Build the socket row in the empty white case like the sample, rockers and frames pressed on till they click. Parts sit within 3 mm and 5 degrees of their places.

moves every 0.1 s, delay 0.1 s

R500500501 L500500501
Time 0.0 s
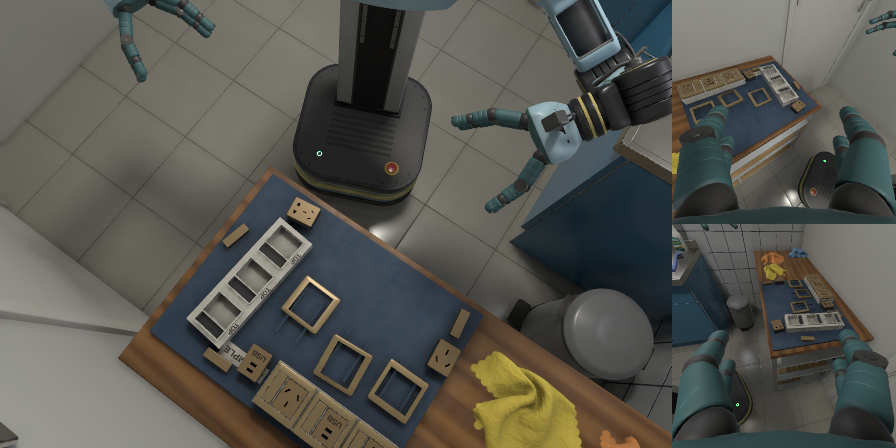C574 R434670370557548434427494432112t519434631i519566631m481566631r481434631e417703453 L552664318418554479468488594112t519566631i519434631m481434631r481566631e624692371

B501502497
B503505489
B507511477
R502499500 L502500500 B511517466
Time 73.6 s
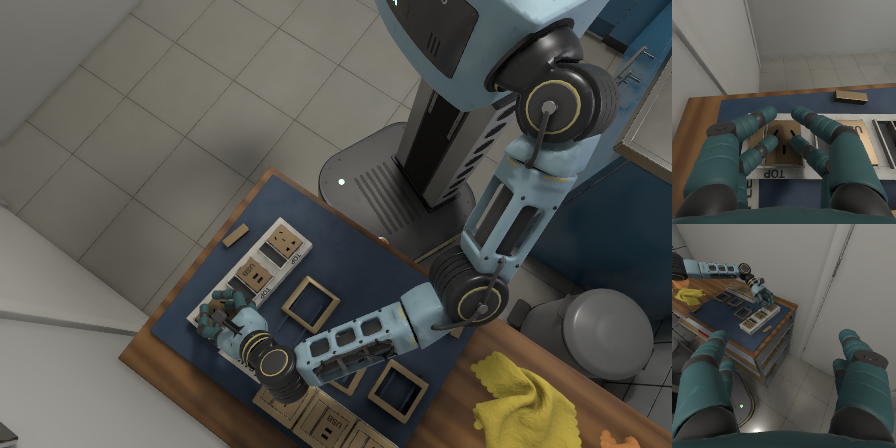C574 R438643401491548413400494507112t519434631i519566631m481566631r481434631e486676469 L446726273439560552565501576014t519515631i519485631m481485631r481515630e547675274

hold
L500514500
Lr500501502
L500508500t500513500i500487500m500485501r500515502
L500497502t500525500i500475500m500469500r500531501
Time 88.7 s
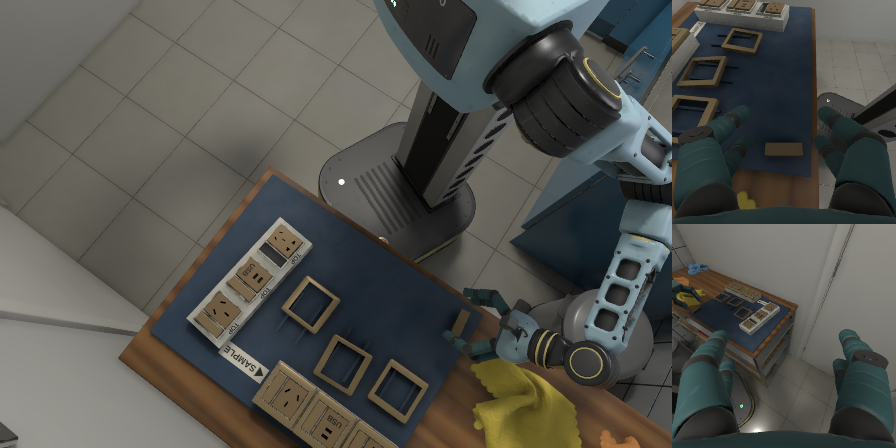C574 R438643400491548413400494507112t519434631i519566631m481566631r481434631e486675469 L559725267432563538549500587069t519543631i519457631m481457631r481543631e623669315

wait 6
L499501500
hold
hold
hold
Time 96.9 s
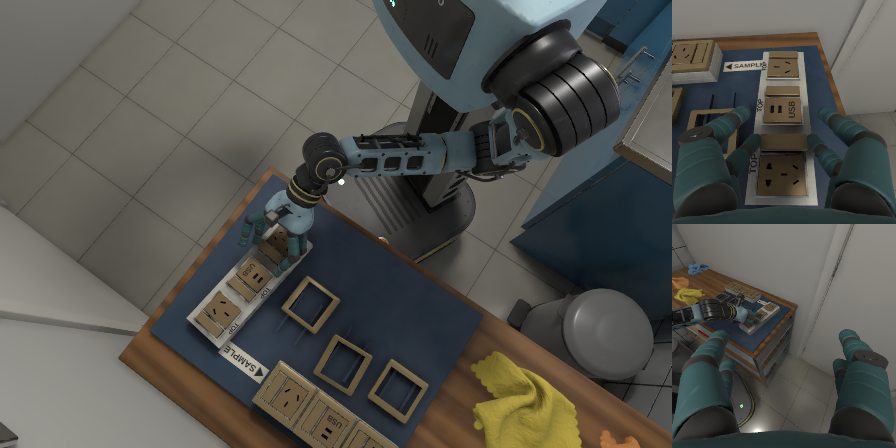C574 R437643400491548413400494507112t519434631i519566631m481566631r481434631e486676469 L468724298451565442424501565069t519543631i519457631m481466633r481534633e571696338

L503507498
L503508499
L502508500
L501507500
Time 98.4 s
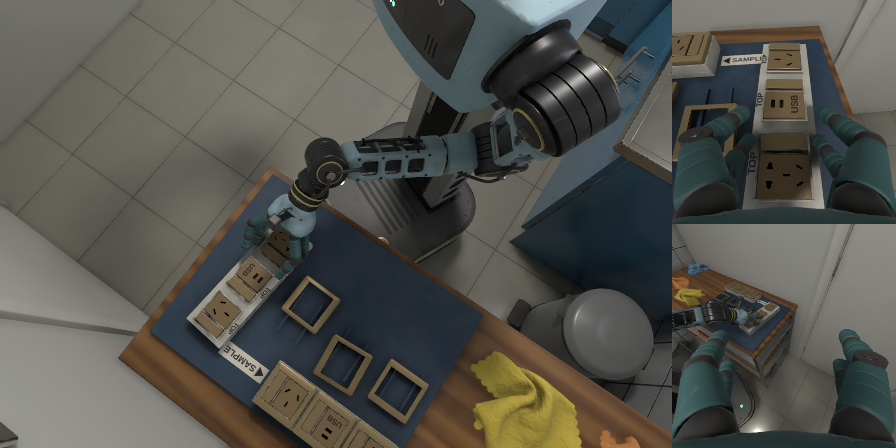C574 R437643400491548413400494507112t519434631i519566631m481566631r481434631e486676469 L469728298451565442424500565069t519543631i519457631m481454633r481546633e572696338

Lm500500499r500499499
Lm500503499r500497499
Lr500496499
Lm500502499
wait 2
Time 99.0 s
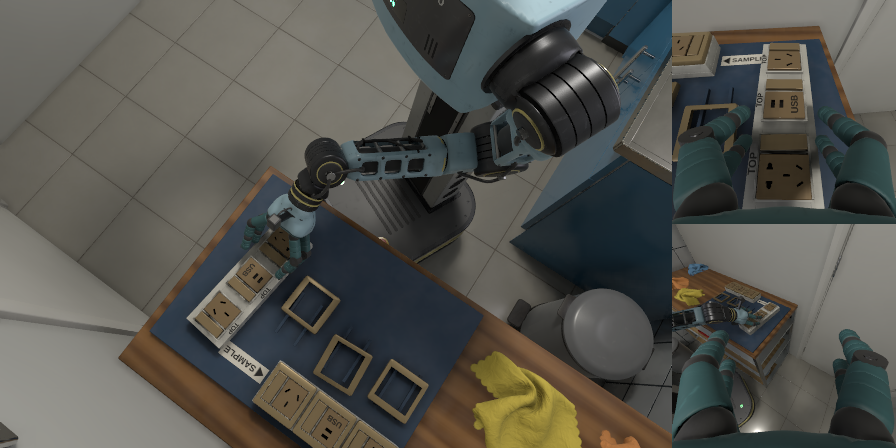C574 R437643400491548413400494507112t519434631i519566631m481566631r481434631e486676469 L469728298451565442424501565069t519543631i519457631m481455631r481544631e572696338

hold
L502494499
L503488498
L508487495499500499500
L513489491497500497500
L517493487496500496500
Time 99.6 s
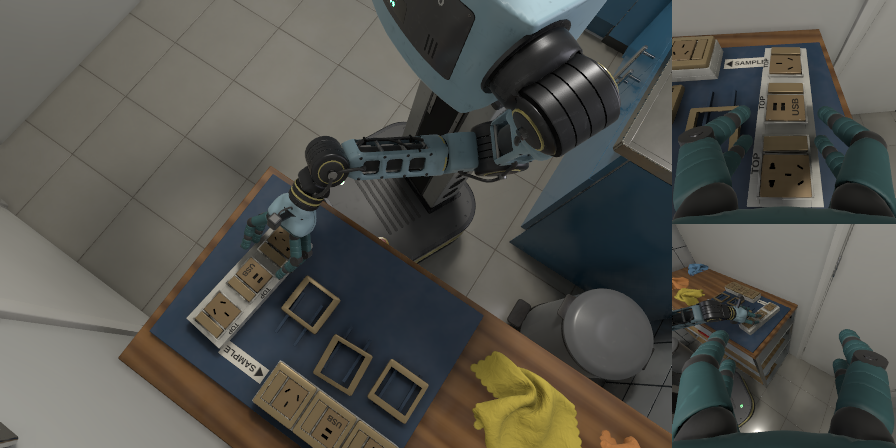C574 R437643400491548413400494507112t519434631i519566631m481566631r481434631e486676469 L470725297451565442424501565069t519543631i519457631m481455631r481544631e573696338

L519496486496500495500e511501492
L518499487496500496500
L516503489497500496500
L510508492
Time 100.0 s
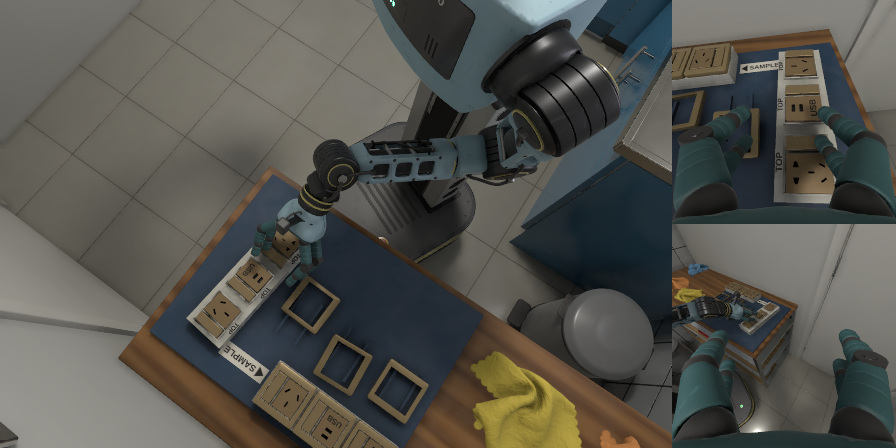C574 R437643400491548413400494507112t519434631i519566631m481566631r481434631e486676469 L476723293454565439425508565069t519543631i519457631m481455631r481544631e577696336

L506512496
L502514498
L502514499
L502514499499500498500
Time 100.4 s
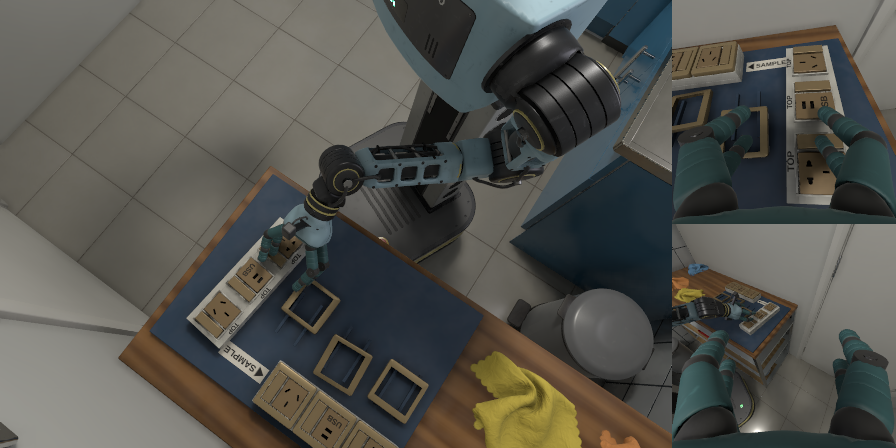C574 R438643401491548413400494507112t519434631i519566631m481566631r481434631e486676469 L477725292454564439425508565069t519543631i519457631m481455631r481544631e578696335

hold
hold
hold
L503502497498500496500t500506500i500494500m500496500r500506501
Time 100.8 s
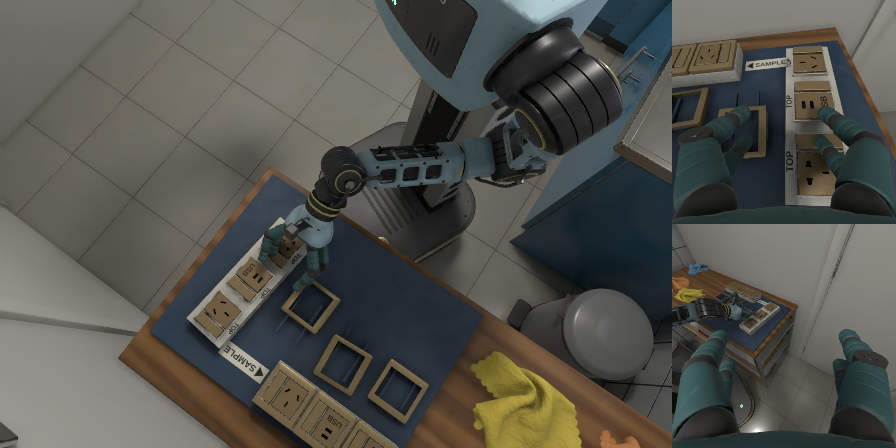C574 R438643401491548413400494508112t519434631i519566631m481566631r481434631e486676469 L477726292453564439424506565069t519543631i519457631m481455631r481544630e578696335

L505493492498500497500t500514500i500485500m500487500r500516501
L513489478496498502500r500518500
L521489464495497508500m500491500r500517499e524497486
L526494460495496511500i500496500r500504500e530495484
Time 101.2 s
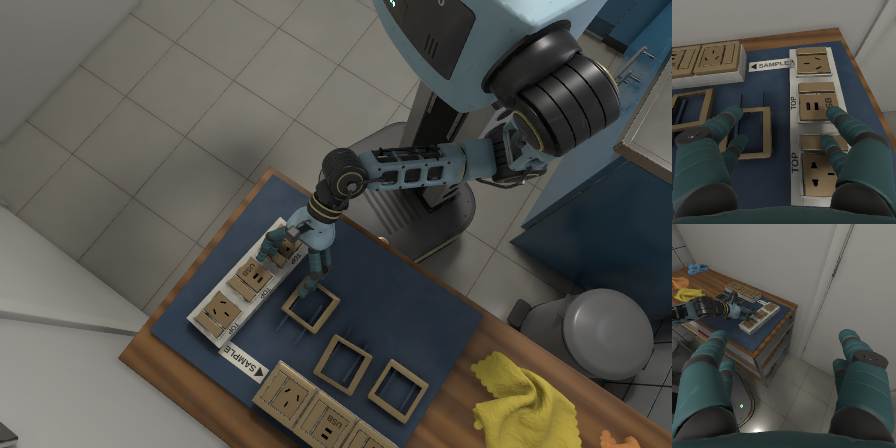C574 R437643400491549413400494507112t519434631i519566631m481566631r481434631e486676469 L479724287454562437423507564094t519555631i519445631m481445631r481558631e582695334

L525500464496496511500t500501500r500498500e527494486
L517505474497497508500
L510506484r500497500
L505505493
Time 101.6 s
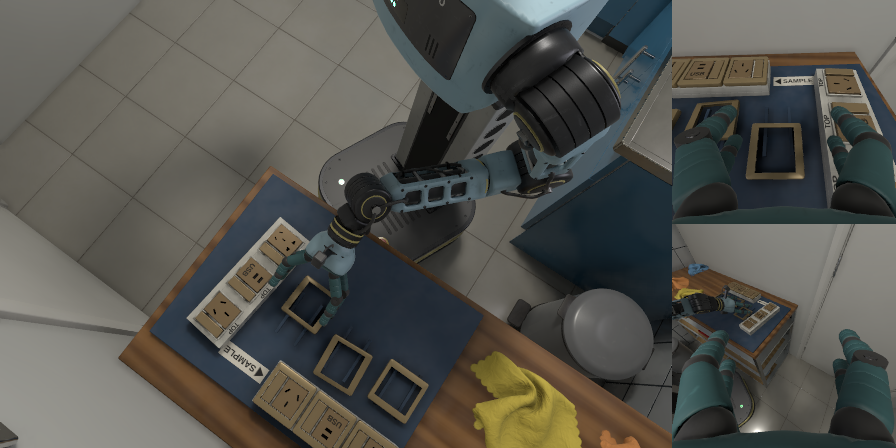C574 R437643400491548413400494507112t519434631i519566631m481566631r481434631e486676469 L487724276449554433420500560098t519557631i519443631m481443631r481558631e589694330

hold
hold
hold
hold
hold
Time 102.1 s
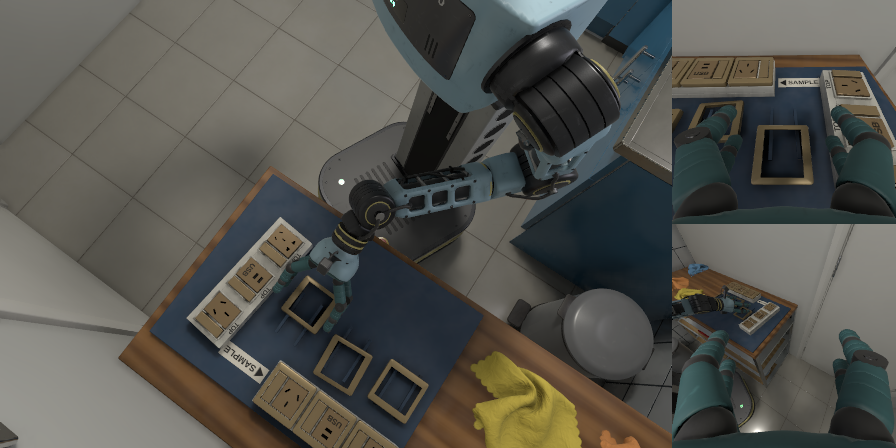C574 R437643400491548413400494507112t519434631i519566631m481566631r481434631e486676469 L487725275449554432420500560098t519557631i519443631m481443631r481557631e590694330

hold
L501507499
L502514499
L502521499
L502523499
L502521500
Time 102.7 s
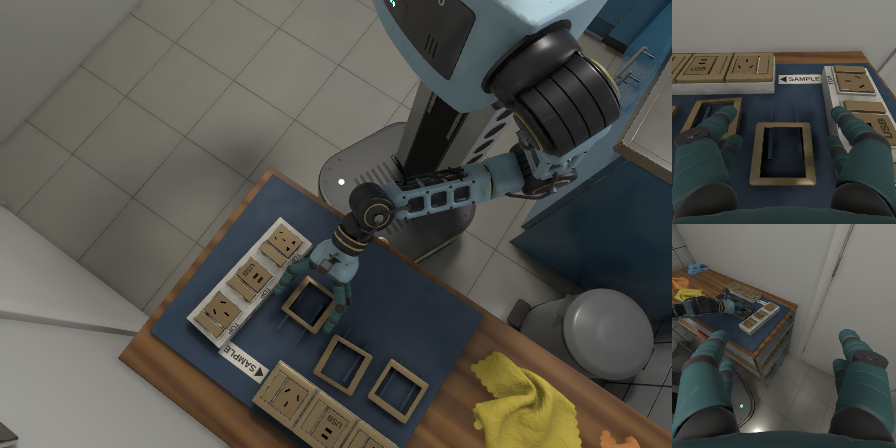C574 R437643400491548413400494507112t519434631i519566631m481566631r481434631e486676469 L487729275449553432420500560098t519557631i519443631m481443631r481557631e589694330

L501518500
L501513500
L501508499
hold
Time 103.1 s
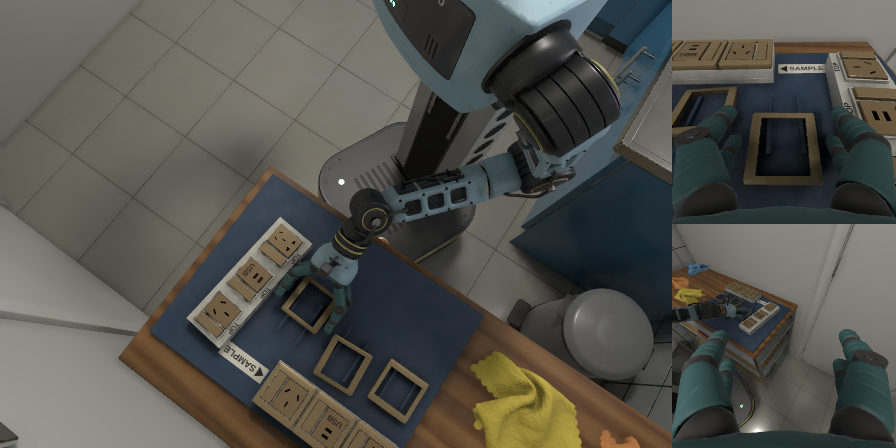C574 R437643400491548413400494508112t519434631i519566631m481566631r481434631e486676469 L487735275449553432420500560098t519557631i519443631m481443631r481557631e588694331

hold
hold
L501500500m500506500r500494500
Lm500515502r500485502
Lm500515502r500485502
